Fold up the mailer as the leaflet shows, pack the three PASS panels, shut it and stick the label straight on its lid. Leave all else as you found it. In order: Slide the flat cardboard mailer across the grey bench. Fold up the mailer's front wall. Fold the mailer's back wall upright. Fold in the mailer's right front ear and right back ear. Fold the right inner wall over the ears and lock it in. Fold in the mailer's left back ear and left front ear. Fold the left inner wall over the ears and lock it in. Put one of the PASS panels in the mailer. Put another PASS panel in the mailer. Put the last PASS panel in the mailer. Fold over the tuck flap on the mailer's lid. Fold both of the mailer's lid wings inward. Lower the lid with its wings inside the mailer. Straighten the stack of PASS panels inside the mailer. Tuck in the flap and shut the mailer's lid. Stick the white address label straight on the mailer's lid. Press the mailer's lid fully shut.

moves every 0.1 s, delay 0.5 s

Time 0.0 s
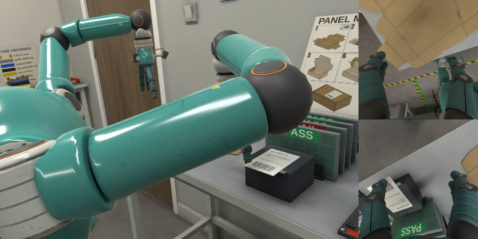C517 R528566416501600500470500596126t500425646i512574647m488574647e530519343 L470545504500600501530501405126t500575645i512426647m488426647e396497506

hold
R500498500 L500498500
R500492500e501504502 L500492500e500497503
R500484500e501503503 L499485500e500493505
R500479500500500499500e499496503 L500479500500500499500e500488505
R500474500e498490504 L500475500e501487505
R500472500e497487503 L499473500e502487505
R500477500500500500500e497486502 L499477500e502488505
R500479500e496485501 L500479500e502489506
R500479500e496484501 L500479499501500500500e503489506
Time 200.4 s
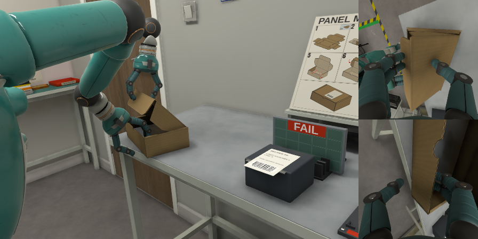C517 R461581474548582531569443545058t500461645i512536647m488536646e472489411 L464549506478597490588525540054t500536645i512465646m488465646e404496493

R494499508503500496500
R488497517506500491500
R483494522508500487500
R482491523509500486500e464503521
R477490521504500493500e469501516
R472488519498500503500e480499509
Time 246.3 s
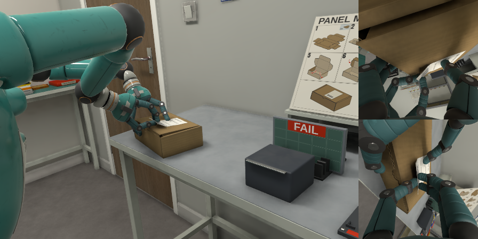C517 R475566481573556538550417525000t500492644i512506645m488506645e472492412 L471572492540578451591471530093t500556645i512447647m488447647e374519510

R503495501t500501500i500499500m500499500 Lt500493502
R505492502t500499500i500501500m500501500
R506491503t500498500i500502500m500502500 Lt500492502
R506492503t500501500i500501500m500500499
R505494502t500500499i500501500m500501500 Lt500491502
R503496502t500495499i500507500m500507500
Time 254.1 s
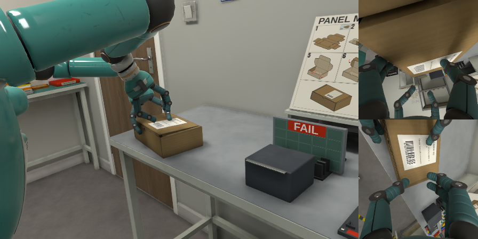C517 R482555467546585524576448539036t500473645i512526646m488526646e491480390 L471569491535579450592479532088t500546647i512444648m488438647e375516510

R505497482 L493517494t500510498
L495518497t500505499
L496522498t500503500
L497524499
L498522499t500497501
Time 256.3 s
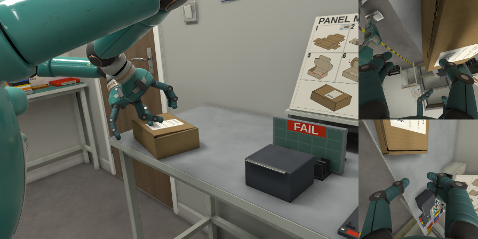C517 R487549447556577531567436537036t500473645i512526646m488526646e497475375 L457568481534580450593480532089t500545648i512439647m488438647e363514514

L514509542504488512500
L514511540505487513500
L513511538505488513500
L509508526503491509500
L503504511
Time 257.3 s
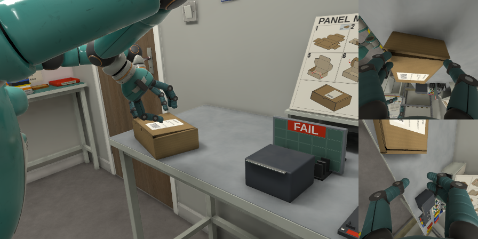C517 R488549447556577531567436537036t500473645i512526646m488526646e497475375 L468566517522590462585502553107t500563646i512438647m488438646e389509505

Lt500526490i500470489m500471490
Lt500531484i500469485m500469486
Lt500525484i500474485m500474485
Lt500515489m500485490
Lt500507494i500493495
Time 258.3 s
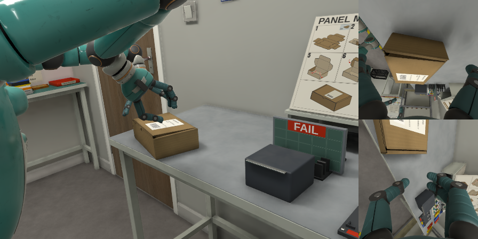C517 R487549447556577531567436537036t500473645i512526646m488526646e497475375 L468566517522590463585502553126t500602626i512398629m488398629e389509505

L502518490
L503519491
L503519491
L502514494
hold
hold
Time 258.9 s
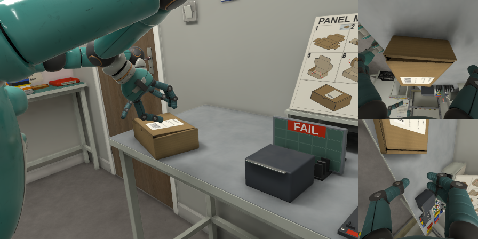C517 R487549447556577531567436537036t500473645i512526646m488526646e497475375 L467570515517590460591501542126t500602625i512398629m488398629e392511503

Lt500498501i500502501m500502501
Lt500490509i500511507m500511507
Lt500488510i500513508m500513508
Lt500488510i500513508m500513508
Lt500502498i500511507m500511507
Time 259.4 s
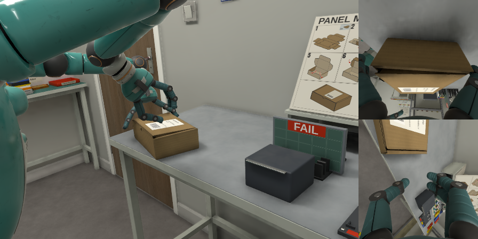C517 R487549447556577531567436537036t500473645i512526646m488526646e497475375 L469578511517590460591501542126t500602625i512398629m488398629e393515501

Li500503502m500513508
Li500499499m500511507
Lt500499501i500501500m500499499
Lt500494505i500504503m500501500
hold
Lt500496503m500503501
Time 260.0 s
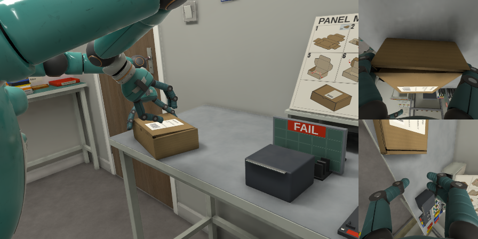C517 R487549447556577531567436537036t500473645i512526646m488526646e497475375 L469577511517590460591501542126t500593633i512412638m488413638e392514502

Li500505503m500504502
hold
hold
hold
hold
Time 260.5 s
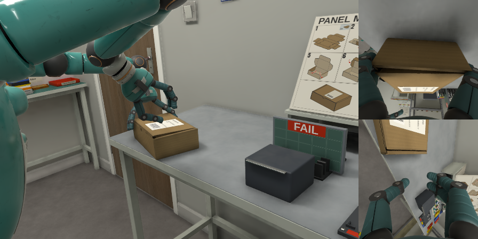C517 R487549447556577531567436537036t500473645i512526646m488526646e497475375 L469577511517590460591501542126t500595632i512412638m488417641e392515502

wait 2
L501500499t500498501i500505502
L501498498501500501500
L502497498502500501500i500504502m500503502
L502495498502500501500i500502501
L501493498503500501500m500503501
L501492497504500502500t500496503i500501501m500501500
L501492497504500502500t500496503i500502501
L501493497504500502500t500495503i500503501m500500501
Lt500499502i500502502m500500501
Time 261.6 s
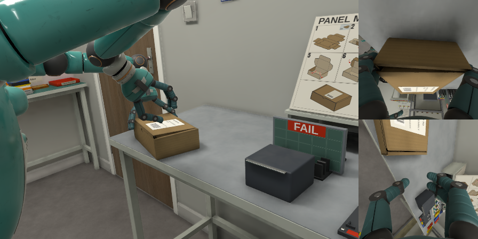C517 R487549447556577531567436537036t500473645i512526646m488526646e497475375 L469576511516591462591502542126t500594632i512416640m488419642e392514502

L500499500t500503498
Lt500504498m500503502
Li500504503
Li500505503m500504502
Li500505503m500504502
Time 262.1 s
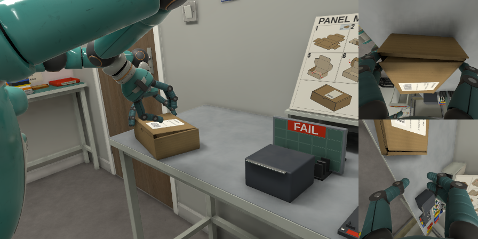C517 R487549447556577531567436537036t500473645i512526646m488526646e497475375 L470572510513594468591502542126t500589636i512419641m488420643e392510503

Li500506503m500504502
R500499500 L500499500t500495504i500504502m500502501
R499498499 L501497501501500499500t500486508i500511504m500509503
R499498499500499500500 L502497501501500498500t500478510i500518505m500516504
Lt500478509i500521505m500519505
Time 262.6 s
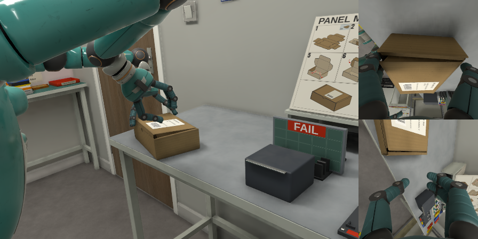C517 R487549447556577531567436537036t500473645i512526646m488526646e497475375 L469572510513594468591502542126t500593634i512422645m488424645e392510503

Lt500476510i500524506m500522506
Lt500475511m500521506
Li500521505
Lt500474510i500520505
hold
hold
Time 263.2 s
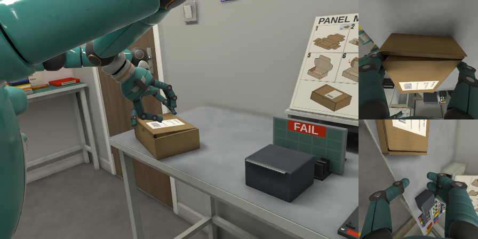C517 R487548447556577532567436538036t500473645i512526646m488526646e497475374 L470572510514594469591500542126t500587638i512427646m488428646e391510503

R500500499
R499500499
R499500499
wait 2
R509508500501502511500t500497500i500504500m500504500 Lt500479509i500517505m500517505
R518516500503503523500t500492500i500508500m500508500 Lt500492504i500507502m500507502
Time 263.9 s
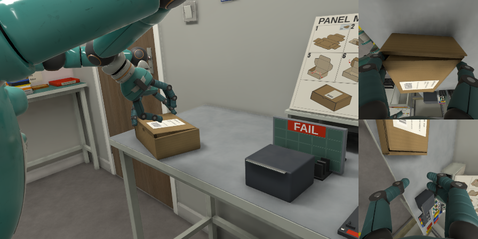C517 R487548447556577532567436538036t500473645i512526646m488526646e497475374 L470571510515594469591499541126t500587638i512429647m488429647e391509503

R523519499504503527500i500508500 Lt500501500i500499500m500499500
R523519499504503527500 L500497500t500501499i500498500m500498499
R522519500504504527500 L499480504t500502499i500497500m500497499
R522520500504504527500 L498464506t500503498i500497499m500496498
R521523500504503525500 L494467503t500504497i500490494m500489494
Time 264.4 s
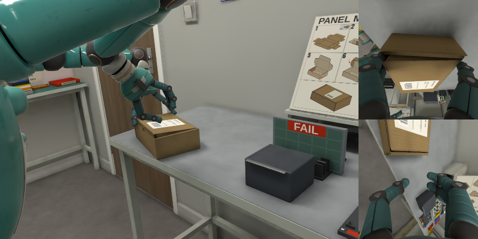C517 R489551446548582531574443536039t500471645i512527646m488527646e500478368 L470571510515594469591499541126t500588638i512429647m488429647e391509503

R518528499503502521500e504525492 L490482498501500501500t500487507i500505500m500505500
R510539499502501513500e503525500 L489494495504500502500t500476510i500513502m500512502
R502544503 L488501493508500502500t500480509i500510503m500510503
R490531520 L487504491511500503500i500510501m500510501
R482510541 L488502491512500503500t500498501i500512500m500513500
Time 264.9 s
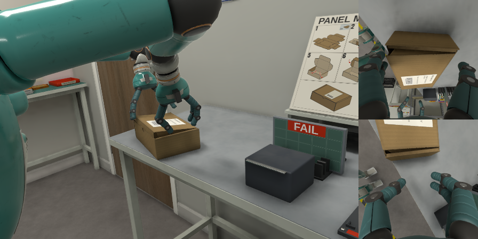C517 R500562446504593535595485528052t500465645i512534646m488533646e505490354 L469561511515594469591499542126t500592636i512424646m488425646e389504505

R477500552 L488504492511500503500t500498500i500512500m500512500
R478500550e486504548 L487505492511500503500t500494500i500511500m500512500
R486499533 L488504492511500503500t500489500i500512500m500512500
R494497513 L489503491510500502500t500489500i500511500m500511500
R504488491 L493503494506500502500t500489500i500505500m500505500
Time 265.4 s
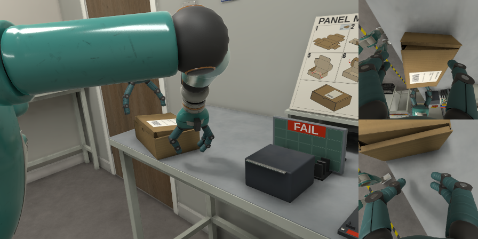C517 R502579449490592537596500527052t500465645i512534646m488533646e506500358 L463559508512597480591498542121t500571645i512433647m488433647e383501509

R509475480 Lt500490500i500504500m500504500
R510467478 Lt500490500m500502500
R508465480 Lt500491500
R507462484 Li500507500m500507500
R506465487e501479485 Lt500499500i500501500m500501500
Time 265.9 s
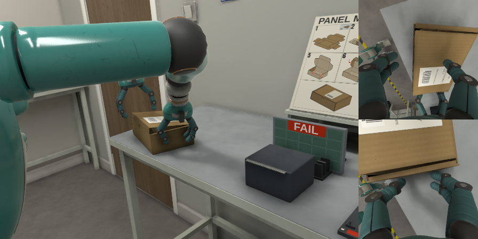C517 R493579469490592537596500527052t500465645i512534646m488533646e501501375 L457562504506600502591493541088t500559646i512453647m488454646e379496510

R503478492 Lt500498500i500503500m500503500
R501493497 Li500497500m500497500
hold
R500500501
Li500499500
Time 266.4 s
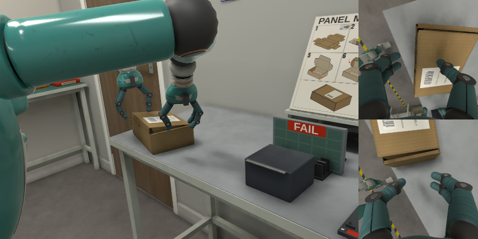C517 R498560458490592538596499526052t500465645i512534646m488533646e504490363 L456562504506600502591494541071t500546646i512458647m488458647e379496510

hold
hold
L499506500501501500500
L498511499
L498509499
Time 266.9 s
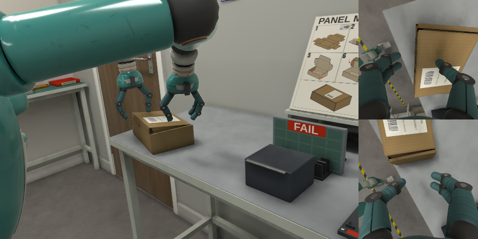C517 R499556457490592537596500526052t500465645i512534646m488533646e504489362 L456562504506600502591494541072t500545646i512456647m488457647e379496510

hold
hold
hold
L499503500
L499505500
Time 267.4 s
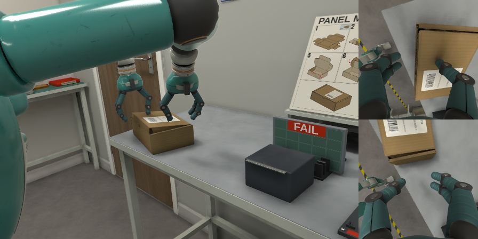C517 R499556457490592537596500526052t500465645i512534646m488533646e504489362 L456565504506600503591494540072t500545646i512456647m488456647e379497510

L499506500
L500506500
L500507500
L499507500
L499506500
L499506500t500500499
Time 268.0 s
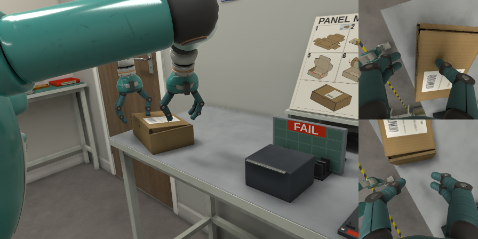C517 R499556457490592537596499526052t500465645i512534646m488533646e504489362 L456566504506600503591493540072t500545646i512456647m488456647e379498510

L500506500
L500506500
L499508500
L499509499499500501500t500500501
L499509499
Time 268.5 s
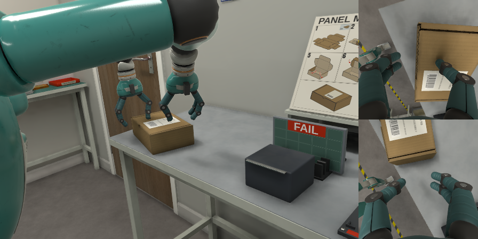C517 R499556457490592537596500526052t500465645i512534646m488533646e504489362 L455569504506600503591493540072t500545646i512456647m488456647e379499510

hold
hold
Lt500500502
R499499499500500499500 L499508500
R489495489499499495500 L500504500
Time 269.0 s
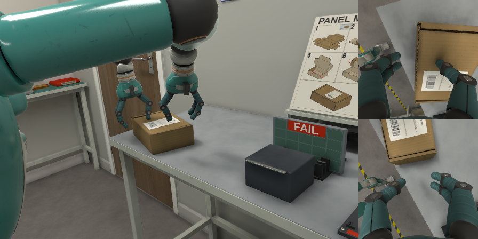C517 R498556457490592537596499526052t500465645i512534646m488533646e504489362 L456570504508600504591491540072t500545644i512456647m488456647e378500510

R479490477498499490500 L500499500
R474487471497499488500 L501494499t500500501
R472488470497498488500 L504489497
R472488470497498488500 L512489489
R472489470497498488500e495480493 L518495480t500500499
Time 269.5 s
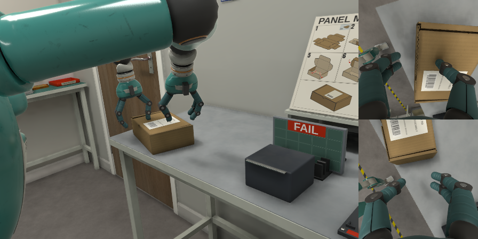C517 R498556456492592537596498526052t500465645i512534646m488533646e504489362 L456570504509600504591490540072t500545645i512456647m488456647e378500510

R473489471497498488500e494481498 L522500475
R473489471496499488500e495483501 L521502476
R472489471496499489500e493482506 L514506483
R474491473497498490500 L505512492
R484494483498499493500 L500515497
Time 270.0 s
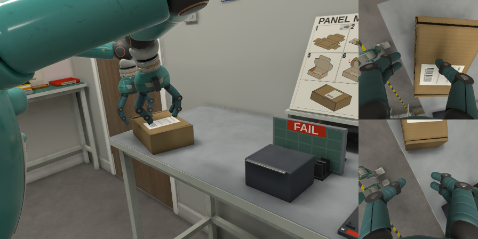C517 R482549439513593533592476530052t500465645i512534646m488533646e503476353 L460566499506600503591494540071t500545646i512456647m488456647e383499508

L499513499
L498512499
hold
L499506500
L499500500t500501501
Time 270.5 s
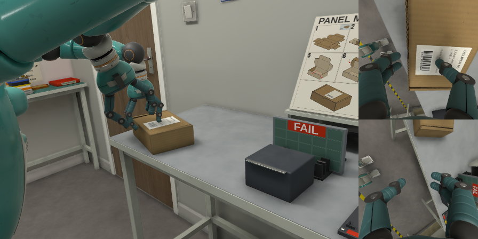C517 R470543425531590530585460534052t500465645i512534646m488533646e499468355 L466569492506600503591493540071t500544645i512456647m488456647e390501504

L500493501
L498485502t500500501
L490475508
L480471514
L475469518
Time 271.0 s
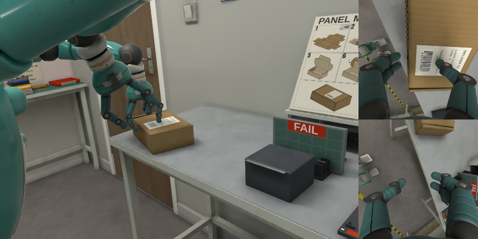C517 R470544425531591529585460534052t500465645i512534646m488533646e499468355 L466569492508600504591491541072t500545645i512456647m488456647e389501505

L474470518e472480511
L474470518
L476471516
L485483510
L495494504
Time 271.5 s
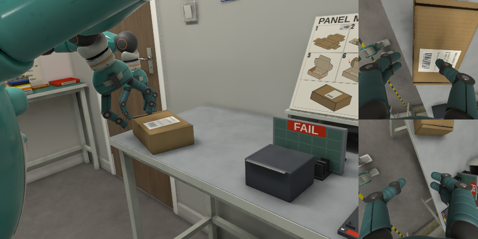C517 R470543425531591529585460534052t500465645i512534646m488533646e499468355 L460558496506600503591493540072t500545646i512456647m488456647e385496507

hold
hold
hold
hold
hold
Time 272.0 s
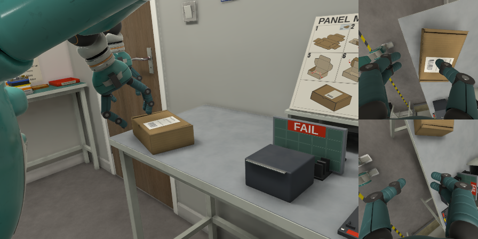C517 R470544425531591529585460534052t500465645i512534646m488533646e499468355 L449545503506600503591493540072t500545646i512456647m488456647e372487511

hold
hold
hold
hold
hold
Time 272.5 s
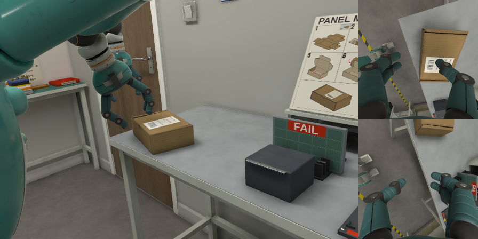C517 R470544425531591529585460534052t500465645i512534646m488533646e499468355 L449545503506600503591494540072t500545646i512456647m488456647e372487511

hold
hold
hold
hold
hold
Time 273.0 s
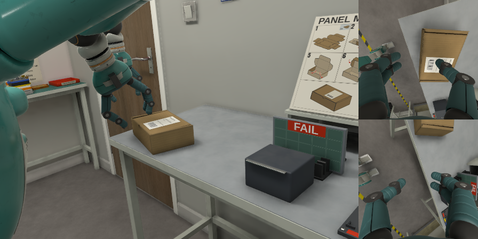C517 R470544425531591529585460534052t500465645i512534646m488533646e499468355 L449545503506600503591494540072t500545646i512456647m488456647e372487511

done
